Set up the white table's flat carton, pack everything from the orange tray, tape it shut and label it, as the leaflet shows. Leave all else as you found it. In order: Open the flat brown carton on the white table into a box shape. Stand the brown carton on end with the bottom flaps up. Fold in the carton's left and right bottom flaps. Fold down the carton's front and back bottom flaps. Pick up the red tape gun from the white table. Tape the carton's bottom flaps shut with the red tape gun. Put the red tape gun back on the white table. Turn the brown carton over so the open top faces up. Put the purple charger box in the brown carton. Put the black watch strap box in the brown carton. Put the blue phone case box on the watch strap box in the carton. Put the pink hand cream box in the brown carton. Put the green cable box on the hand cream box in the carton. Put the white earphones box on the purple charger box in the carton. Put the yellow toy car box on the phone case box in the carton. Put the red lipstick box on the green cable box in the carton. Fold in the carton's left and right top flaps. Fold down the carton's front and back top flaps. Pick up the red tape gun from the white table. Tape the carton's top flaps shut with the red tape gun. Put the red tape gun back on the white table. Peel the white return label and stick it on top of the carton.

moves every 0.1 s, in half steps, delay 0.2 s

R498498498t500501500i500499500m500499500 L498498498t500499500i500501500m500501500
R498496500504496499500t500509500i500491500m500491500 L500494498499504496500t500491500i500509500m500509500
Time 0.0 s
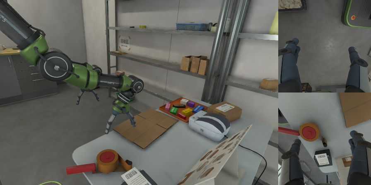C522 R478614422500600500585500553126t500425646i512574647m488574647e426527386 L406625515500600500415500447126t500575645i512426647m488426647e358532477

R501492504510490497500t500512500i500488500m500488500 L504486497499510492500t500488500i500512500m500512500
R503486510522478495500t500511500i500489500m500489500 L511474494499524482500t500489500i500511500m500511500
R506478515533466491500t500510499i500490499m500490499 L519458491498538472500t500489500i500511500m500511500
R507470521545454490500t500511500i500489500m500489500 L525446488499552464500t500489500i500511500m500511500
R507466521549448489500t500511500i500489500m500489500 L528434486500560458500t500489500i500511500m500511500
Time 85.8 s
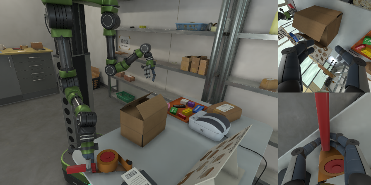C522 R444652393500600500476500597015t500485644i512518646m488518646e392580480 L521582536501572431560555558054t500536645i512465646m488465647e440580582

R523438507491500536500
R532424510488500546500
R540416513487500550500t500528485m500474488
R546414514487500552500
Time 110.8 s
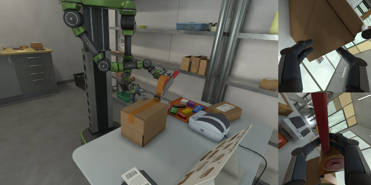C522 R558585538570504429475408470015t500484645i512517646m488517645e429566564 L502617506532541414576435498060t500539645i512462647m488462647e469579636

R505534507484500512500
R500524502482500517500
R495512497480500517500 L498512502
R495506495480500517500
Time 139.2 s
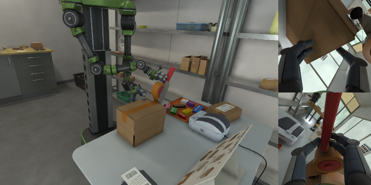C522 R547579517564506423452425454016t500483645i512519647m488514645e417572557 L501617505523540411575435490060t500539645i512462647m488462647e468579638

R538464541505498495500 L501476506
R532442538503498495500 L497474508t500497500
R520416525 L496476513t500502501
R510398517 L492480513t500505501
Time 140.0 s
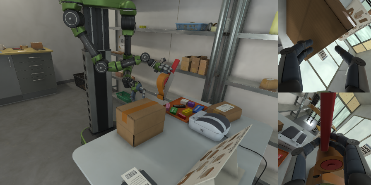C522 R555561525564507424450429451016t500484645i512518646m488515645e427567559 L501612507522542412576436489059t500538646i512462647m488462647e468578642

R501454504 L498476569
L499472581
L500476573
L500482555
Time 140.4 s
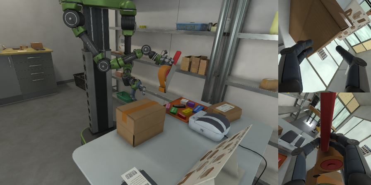C522 R556550525564507424450429451016t500484645i512518646m488515645e431565559 L500609515522542412576436489060t500539646i512462647m488462647e467576651

L498490531
L498494514
hold
hold
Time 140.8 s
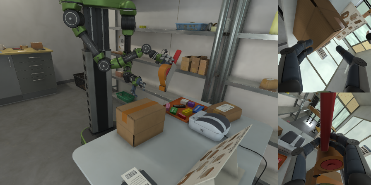C522 R556550525564507424450429451016t500484645i512518646m488515645e431565559 L501606524522542412576436489060t500539646i512462647m488462647e466573658

hold
R494496503500500500500
hold
R496496501
L494500501
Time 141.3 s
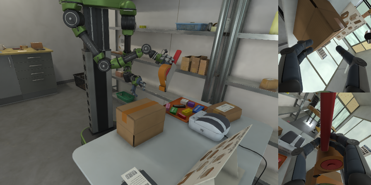C522 R556550525564507424449429451016t500484645i512518646m488515645e431565559 L501606524522542412576436489060t500539646i512462647m488462647e466573658

hold
hold
L496498501
hold
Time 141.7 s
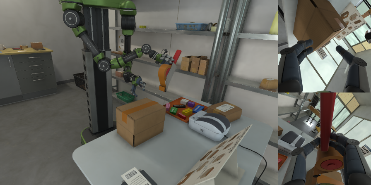C522 R556550525564507424449429450016t500484645i512518646m488515645e431565559 L501606524522542412576436489060t500539646i512462647m488462647e466573658

hold
L501490510
L503480522
L510464541
L512454557
Rt500530484i500471485m500482493 L514452557
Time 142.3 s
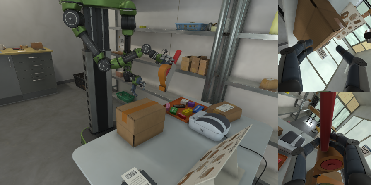C522 R556550525564507424449429450016t500484645i512518646m488515645e431565559 L501605525522542412576436489060t500539646i512462647m488462647e465572661

L511460547
L506474529
hold
hold
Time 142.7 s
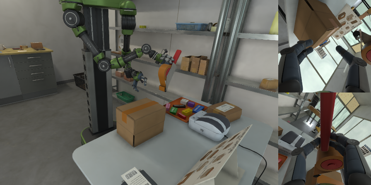C522 R556549525564507424449429451016t500484645i512518646m488515646e431565559 L504598534522542412576436489060t500539646i512462647m488462647e460568668

hold
hold
hold
B501498503
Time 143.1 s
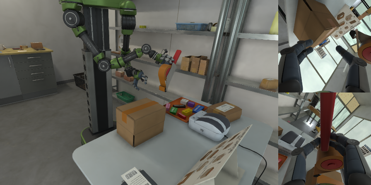C522 R556550525564507424449429450016t500484645i512518646m488515646e431565559 L504597535522542412576436489060t500539646i512462647m488462647e459568668

B504490511
B509479524
B515467537
B520457549
B524449558
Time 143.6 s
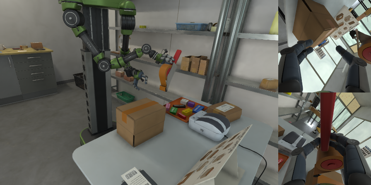C522 R557550528568507427452429448016t500484645i512518646m488515646e429565553 L505597535526542413577436493060t500539646i512462647m488462647e452568664

B527444565
B529441569
L500500502 B530439571
B529440571
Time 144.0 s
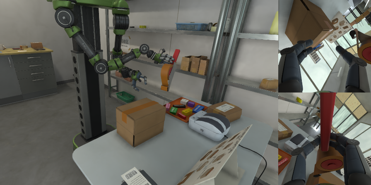C522 R556549530578507437459430442016t500484645i512518646m488515646e427565540 L504597530539542418577436504060t500539646i512462647m488462647e436568653

R498498500 B528442568
B526447562
B522453554
B517462544
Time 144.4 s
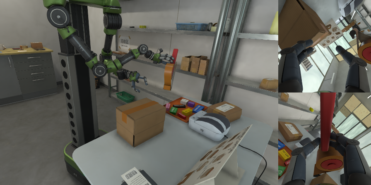C522 R557549536589507454472429435016t500484645i512518646m488515646e429565520 L505597525555542427574436519060t500539646i512462647m488462647e413568632

B512472533
B508483520
hold
hold
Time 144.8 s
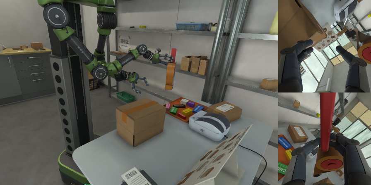C522 R556549539594507467482430431016t500484645i512518646m488515646e432565505 L507597521564542436571436529060t500539646i512462647m488462647e400568614

hold
hold
hold
hold
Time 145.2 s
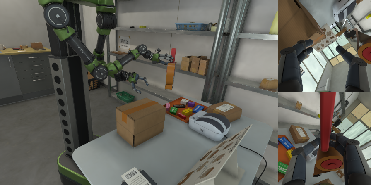C522 R556550541594507468482429432016t500484645i512518646m488515646e432565505 L507597523565542436571436530060t500539646i512462647m488462647e400568614

R492500483490498501500
R483504468480496503500
R471512437462492503500
R461516407446490506500
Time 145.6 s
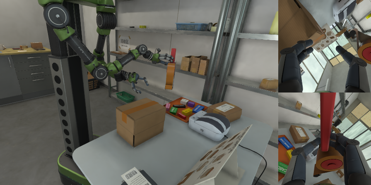C522 R556550540594507468483428433016t500484645i512518646m488515646e431566504 L507597522565542436571436530060t500539646i512462647m488462647e400568614

R451522382432488506500
R447524366424486509500
R444528364421484511500
R445526366419484513500
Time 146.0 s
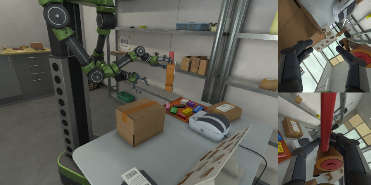C522 R551553526596501472488412454016t500484645i512518646m488515646e423572496 L507597522565542436571436530060t500539646i512462647m488462647e400568614

R443526371422482517500
R444526375422482521500
R444526379425482525500
R445526383425480527500
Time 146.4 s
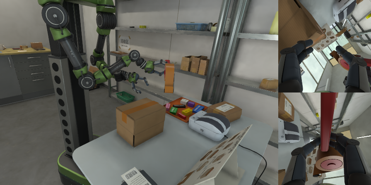C522 R542557505598499482498400493016t500484645i512518646m488515646e412577487 L507597522565542436571436530060t500539646i512462647m488462647e400568614

R446526386426480531500
R444526389428480534500
R444524393431480538500
R445522395433478542500
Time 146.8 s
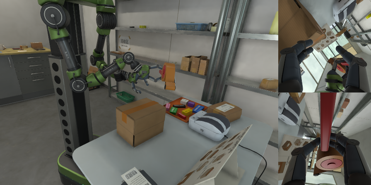C522 R534562487599509492511406533016t500484645i512518646m488515646e404579482 L507597522565542436571436530060t500539646i512462647m488462647e400568614

R445524397436478545500
R447522398438478549500
R446522401441478553500
R448522402443478555500
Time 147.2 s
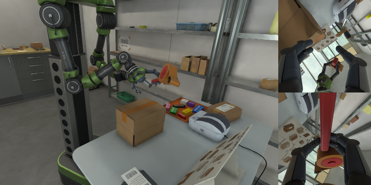C522 R527566472596527497523425562016t500484645i512518646m488515646e401579480 L507597522565542436571436530060t500539646i512462647m488462647e400568614

R448522404448478558500
R449522408452478559500
R447522411454478563500
R449522412459478564500i500472487m500480491
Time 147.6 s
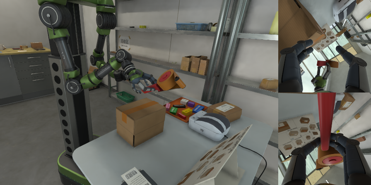C522 R518571454582556496532460586016t500484645i512517645m488516647e405579477 L507597522565542436571436530060t500539646i512462647m488462647e400568614

R450522414461478566500
R450522416465480568500
R450524420469480569500
R451524422472480571500i500474488m500478490
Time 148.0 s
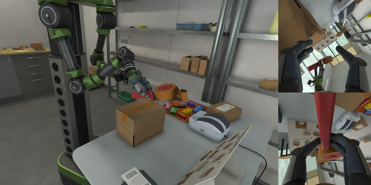C522 R510576442562578490530488595016t500484645i512517645m488517647e410578475 L507597522565542436571436530060t500539646i512462647m488462647e400568614

R453524424476482572500
R453524426480482574500m500477489
R453524428484484575500
R454526430489484576500
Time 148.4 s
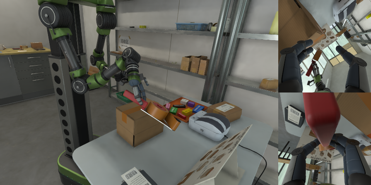C522 R502580429529594482519513597016t500484645i512516644m488518648e417575472 L507597522565542436571436530060t500539646i512462647m488462647e400568614

R454526434493486578500
R455528436497486577500
R455528442501488577500
R456528446505488576500i500475489m500476488
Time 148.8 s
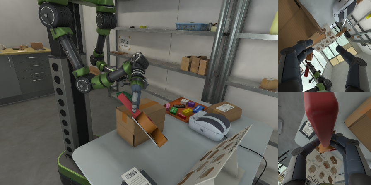C522 R493586416485596476500525597016t500484645i512516645m488517647e427571468 L507597522565542436571436530060t500539646i512462647m488462647e400568614

R455530452509490578500
R455530456513490577500
R456530460513492577500
R458528463514494571500
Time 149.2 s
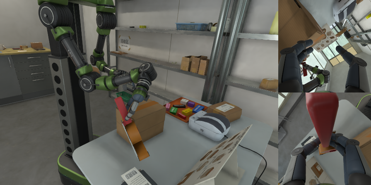C522 R486591407448582476484518597016t500484645i512516645m488517647e433567464 L507597522565542436571436530060t500539646i512462647m488462647e400568614

R466524471512494557500
R473516480508496541500
R484508488505498523500
hold
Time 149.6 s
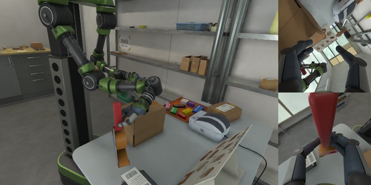C522 R479595402422559479477503597016t500484645i512516645m488517647e438564460 L507597522565542436571436530060t500539646i512462647m488462647e400568614

R496498501501500504500
hold
hold
hold
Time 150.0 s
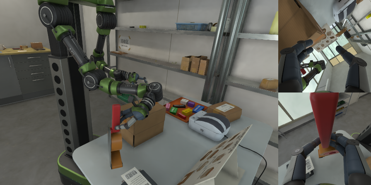C522 R478596401418553479476500597016t500484645i512516645m488517647e438563460 L507597522565542436571436530060t500539646i512462647m488462647e400568614

R498496500502500500500
hold
R500498502
R507502505502500500500
